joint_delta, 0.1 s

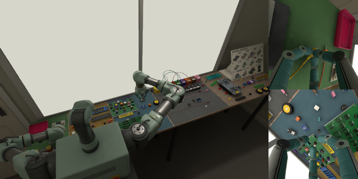R joints 90 65 -87 105 122 -118 -31, 470 -418 199, 6 -16 -99, -34 93 -17, 25, tips 0 -20 146, 18 10 147, -18 10 147. L joints 67 47 -101 118 71 -120 -12, 476 325 27, 43 47 -77, 52 57 63, 4, tips 0 7 142, 11 -3 144, -11 -4 144. Torso joints 428. Base. Camera -350 -66 1099, 70 -24 -67, -35 -94 -2

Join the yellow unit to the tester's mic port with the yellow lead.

R500500500500500500500499t500500500i500500500m500500500 L536519519527565499481496t500497498i485504492m516503492 B500500500
